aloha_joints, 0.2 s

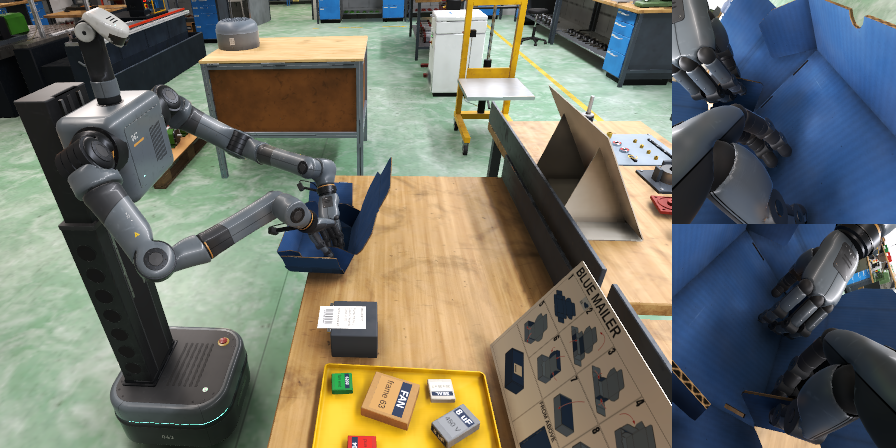R joints 31 29 -36 95 41 -59 -40, 640 -86 67, 42 -16 -89, 27 96 -5, 0, tips 16 37 123, 24 52 124, 6 53 124, -13 54 121. L joints 39 31 -40 80 72 -60 -57, 625 72 20, 19 -2 -98, -9 100 -4, 50, tips 15 -16 123, 27 -83 125, 6 -82 124, -16 -84 121. Torso joints 674. Base. Camera 763 -1159 843, -8 84 -53, 100 8 -4
[0.679, 0.538, -0.698, 1.393, 1.260, -1.041, -0.987, 0.52, 0.015, -0.016, 0.123, 0.027, -0.083, 0.125, 0.006, -0.082, 0.124, -0.016, -0.084, 0.121, 0.533, 0.504, -0.627, 1.653, 0.712, -1.029, -0.700, 0.00, 0.016, 0.037, 0.123, 0.024, 0.052, 0.124, 0.006, 0.053, 0.124, -0.013, 0.054, 0.121, 0.674, 0.000, 0.000, 0.000]

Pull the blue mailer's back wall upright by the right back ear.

[0.678, 0.522, -0.706, 1.343, 1.269, -1.031, -1.018, 0.56, 0.017, -0.013, 0.124, 0.027, -0.082, 0.125, 0.006, -0.082, 0.124, -0.016, -0.083, 0.121, 0.466, 0.449, -0.656, 1.672, 0.474, -0.991, -0.520, 0.00, 0.019, 0.049, 0.119, 0.024, 0.050, 0.123, 0.006, 0.049, 0.123, -0.013, 0.050, 0.120, 0.673, 0.000, 0.000, 0.000]
